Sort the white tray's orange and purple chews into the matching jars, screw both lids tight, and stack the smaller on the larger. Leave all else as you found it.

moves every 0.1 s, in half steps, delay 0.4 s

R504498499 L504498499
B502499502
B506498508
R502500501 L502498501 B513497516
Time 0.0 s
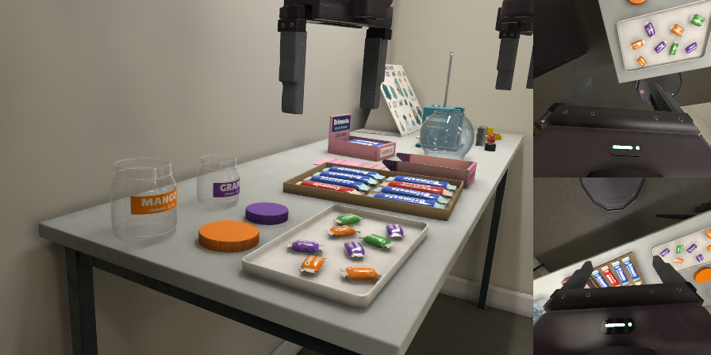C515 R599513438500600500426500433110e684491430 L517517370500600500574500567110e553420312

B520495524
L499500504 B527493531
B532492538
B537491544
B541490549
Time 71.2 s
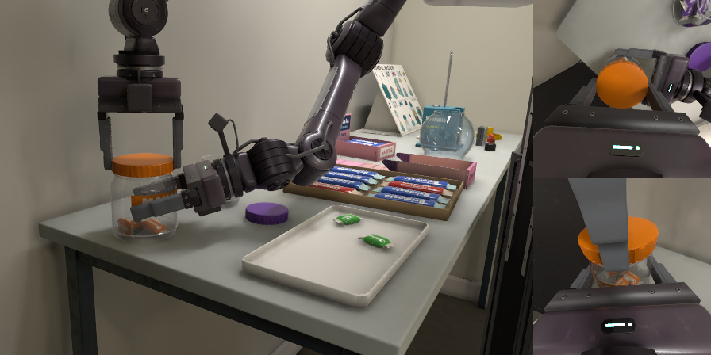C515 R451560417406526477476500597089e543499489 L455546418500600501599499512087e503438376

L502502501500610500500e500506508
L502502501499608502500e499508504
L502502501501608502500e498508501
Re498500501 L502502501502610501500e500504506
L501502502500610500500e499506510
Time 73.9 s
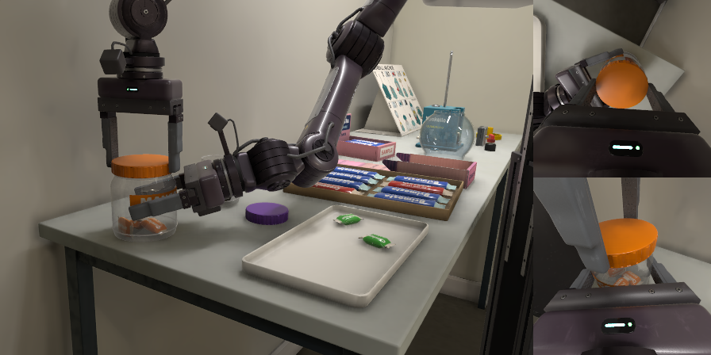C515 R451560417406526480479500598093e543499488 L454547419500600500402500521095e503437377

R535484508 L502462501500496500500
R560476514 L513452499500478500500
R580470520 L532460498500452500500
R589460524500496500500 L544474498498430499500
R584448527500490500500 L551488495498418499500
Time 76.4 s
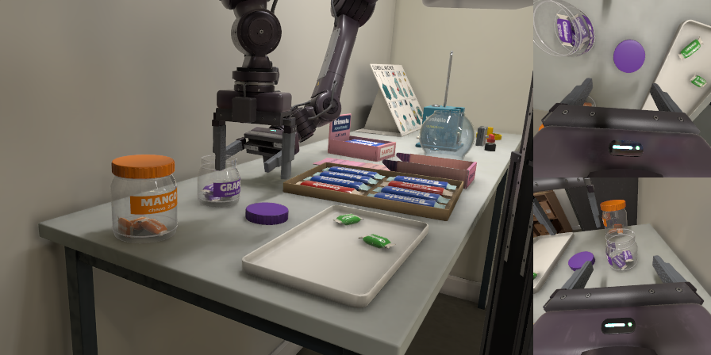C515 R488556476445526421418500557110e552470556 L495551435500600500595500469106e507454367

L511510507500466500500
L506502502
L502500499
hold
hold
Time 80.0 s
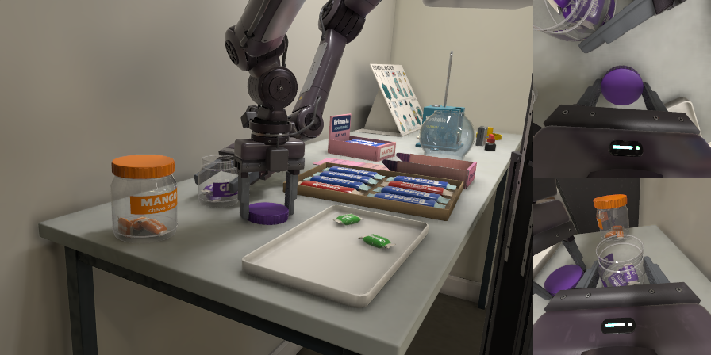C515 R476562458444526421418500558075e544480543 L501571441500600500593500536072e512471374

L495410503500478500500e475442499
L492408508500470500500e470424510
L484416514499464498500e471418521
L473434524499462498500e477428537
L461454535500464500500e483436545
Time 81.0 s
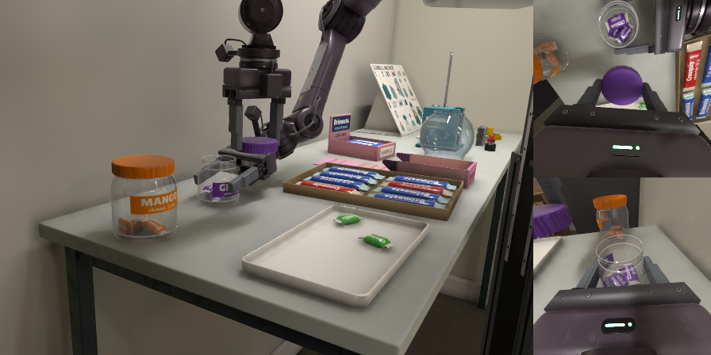C515 R476562458444526421418500558075e544480543 L494541448500600500575500567072e504446379

L481522518501480502500
L495514505
L501504498500498500500
hold
hold
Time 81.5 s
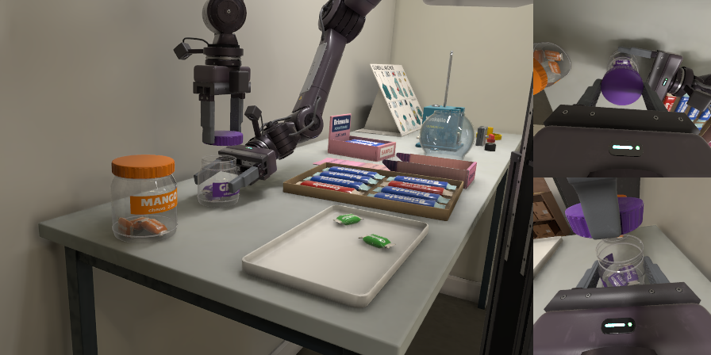C515 R476562458444526421418500558075e544480543 L479542461500600500550500587072e505447397

L503508497503502505500
L504518495506502510500
L504522495506500510500
L503518497506500510500
L500510500
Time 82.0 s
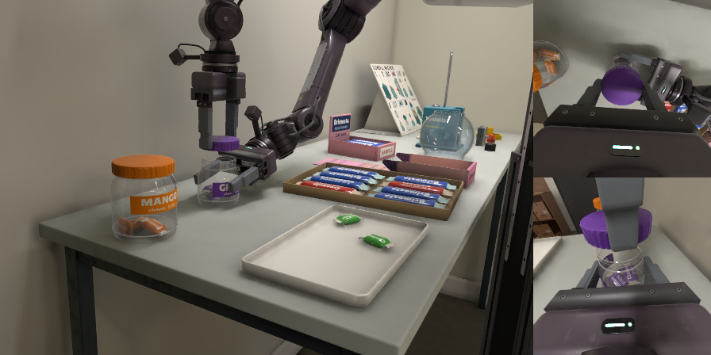C515 R476562458444526421418500558075e544480543 L478544462500600500546500589072e505449398

L496504501
L496502501496500493500
L500506500493500488500
L502512499494500490500
L505514497497500495500
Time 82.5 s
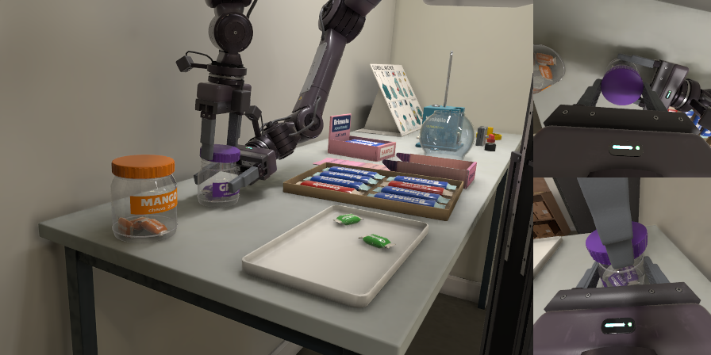C515 R476562458444526421418500558075e544480543 L478549461492600504546500589072e505451394

L505508495499498498500
hold
hold
L502504499500528500500
L502504499500558500500
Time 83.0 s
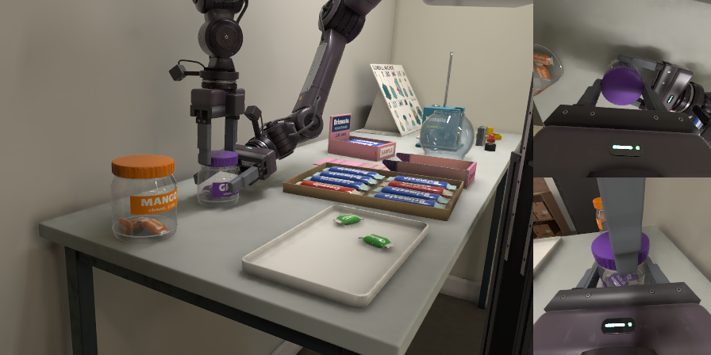C515 R476562458444526421418500558075e544480543 L478552462499600500546500589072e507453400

L502504499500584500500e498478516
L502504499500600500500
L502504499500608500500
L502504499500610500500
L502504499500610500500
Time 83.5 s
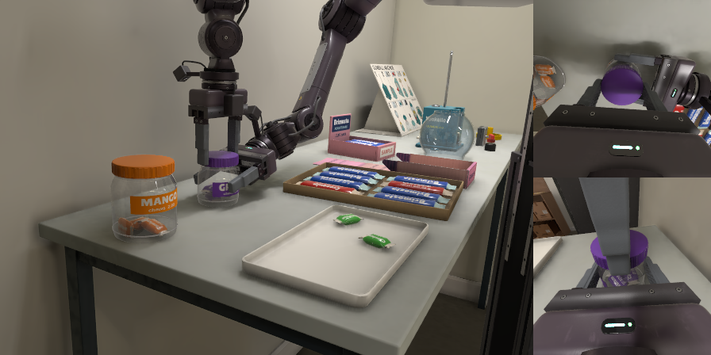C515 R476562458444526421418500558075e544480543 L478552462500600500563500577072e507452401

L502504499500610500500e503490513
L502504499500610500500e501502511
L502504499500610500500e503504505
L502504499500610500500e502506507
L501504498500610500500e502506507
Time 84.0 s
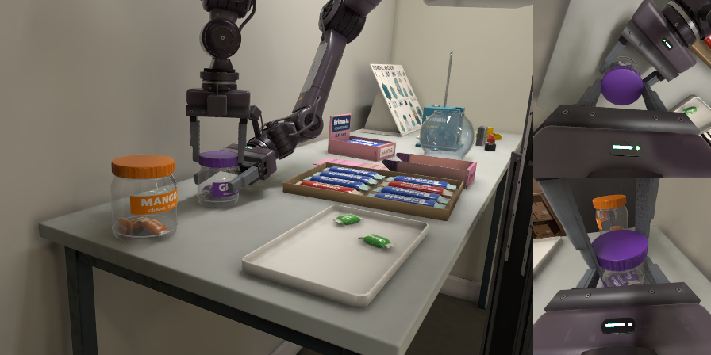C515 R476562458444526421418500558075e544480543 L478552462500600500600500490072e506444404

L501504498500610500500e503508505
L501504498499610502500e502504507
L501504498502610501500e501504502
L501504498502610501500e501502504
L501504498499610502500e503506505
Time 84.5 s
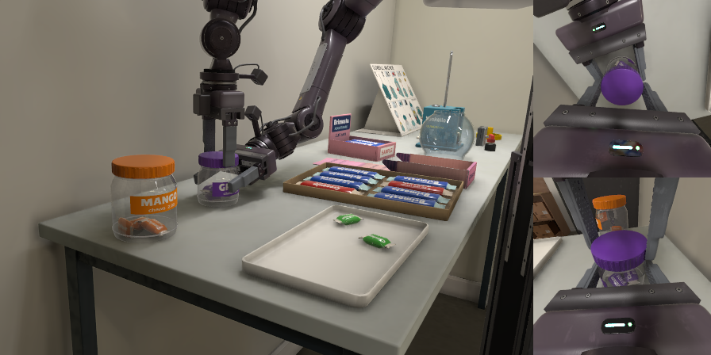C515 R476562458444526421419501558075e544480543 L478552462500600500543500410072e506444405

L502504499499610502500e503506505
L501504498502608501500e499508504
L501504498502610501500e499508504
L502504499500606500500e502508507
L502504499500600500500e504500507
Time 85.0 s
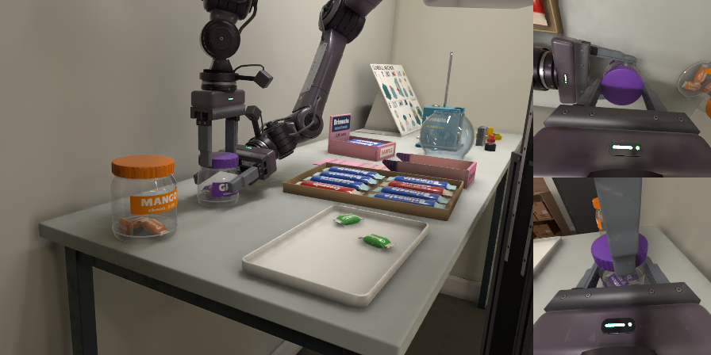C515 R476562458444526421419500558075e544480543 L478552462500600500445500417072e506443405

L502504499502588501500e501502504
L502504499502576501500e499512502
L502504499500560500500
L502504499500548500500
L502504499502538501500
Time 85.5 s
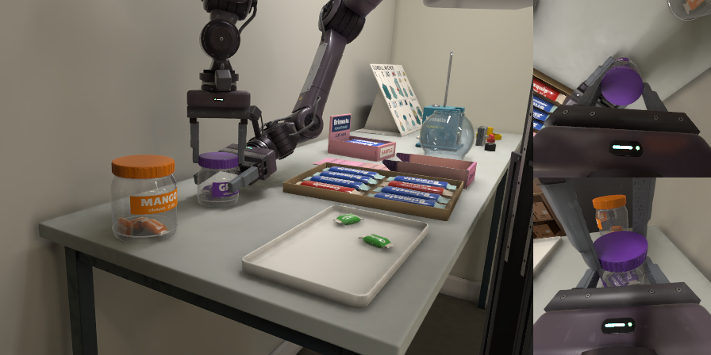C515 R476562458444526421418500558075e544480543 L478552462500600499400500500072e506443405

L502504499502528501500
hold
L502504499500512500500
hold
hold
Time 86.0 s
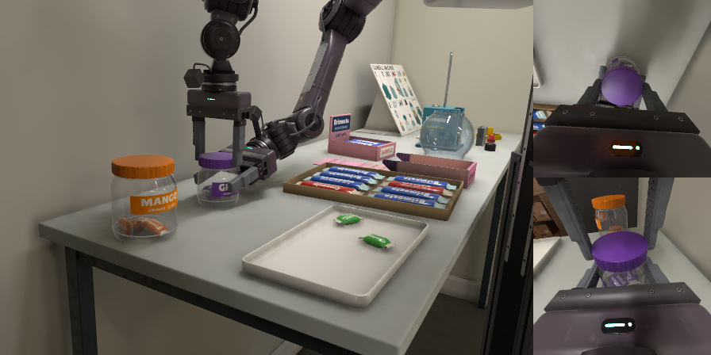C515 R476562458443526422419500559075e544480543 L478553462500600500412500548072e506443405

R505498495500490500535
hold
hold
L504504499
hold
hold
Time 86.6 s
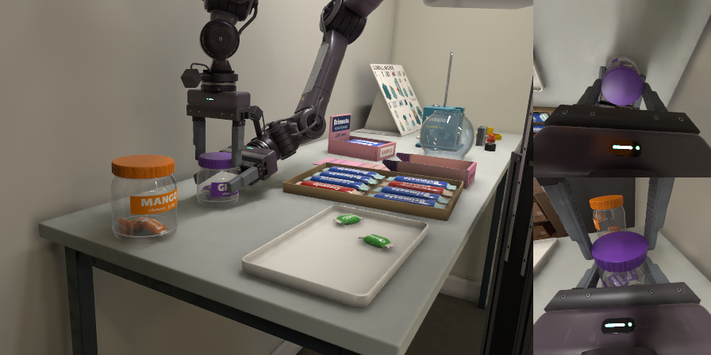C515 R476562459441526423421500561075e544481543 L478553462500600499414501550072e506442406

R504498501 L505500497
R516492519 L504478495500498500500e496498493
R529482539 L503450490500492500500e493476479
R544472558 L500424471500482500500e487458457
R552468566 L500414448500472500500e485452434
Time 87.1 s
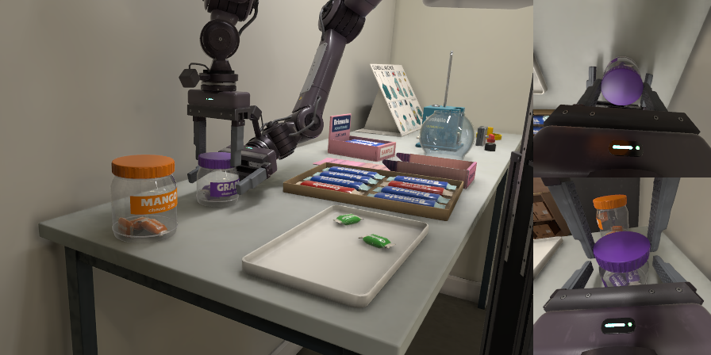C515 R476562458444526421418501558110e544480543 L478553462500600499416500554072e506442406

R545472556 L499414429500468500500e489450420
R530480535 L497420420500468500500
R514490516 L492426417500466500500
L484434415501464498500
L469456415501464498500
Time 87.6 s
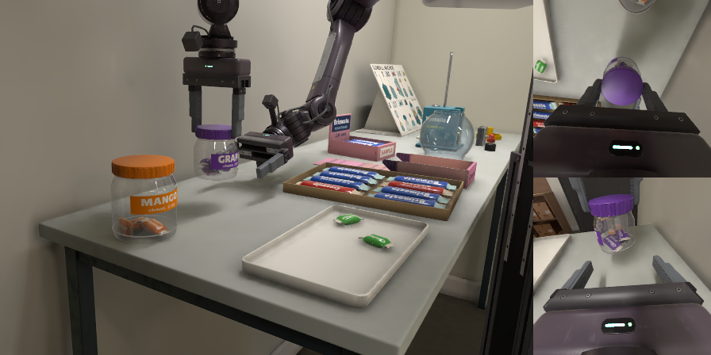C515 R486556472444526421418501558110e550473553 L477536454500600500408500540072e504434395

L451478414500466500500
L432490423500466500500
L424496438500468500500
L436500453499476502500
L455500469499484502500
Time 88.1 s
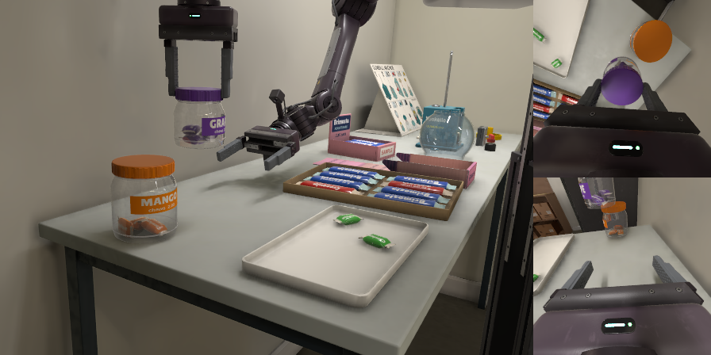C515 R488555475445526421418501557110e553469557 L472520432500600500400500508072e504424372

R504498499 L478498483
L495498495500496500500
hold
hold
hold
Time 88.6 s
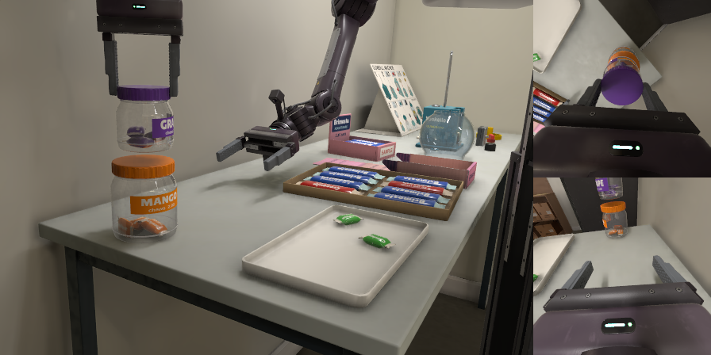C515 R488555476445526421418501558110e553469557 L455519418500600500401500485072e505425368

hold
L503510497500502500500
L503520497
L503522497
L502516499499500502500
hold
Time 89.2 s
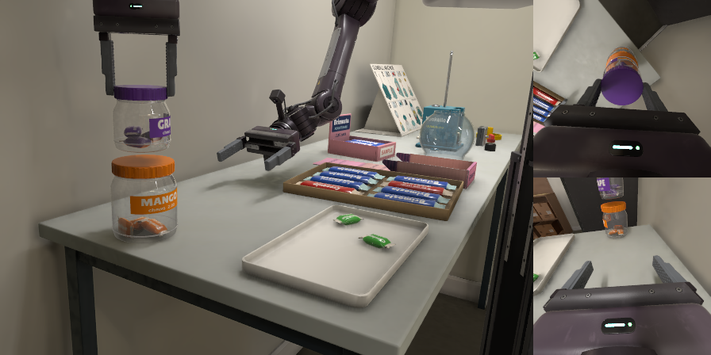C515 R489555476445526421418501558110e553469557 L455519418500600500401500484072e505425369

hold
hold
L502500499500500500524
hold
hold
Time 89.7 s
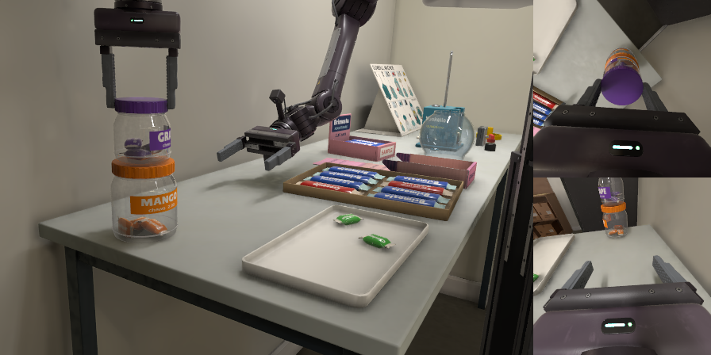C515 R489555476445526421418501558110e553469557 L455524418500600500401500485072e504427370

hold
hold
hold
L503496497
L503478497
L505458497
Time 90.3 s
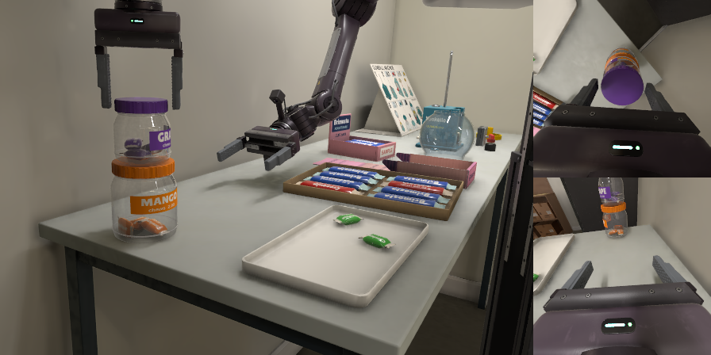C515 R489555476445526421418501558110e553469557 L455524418500600499401500485093e504427370

L518440495
L537434487e516450473
L562450480e522450458
L582472475e526468443
L586482474e526482443
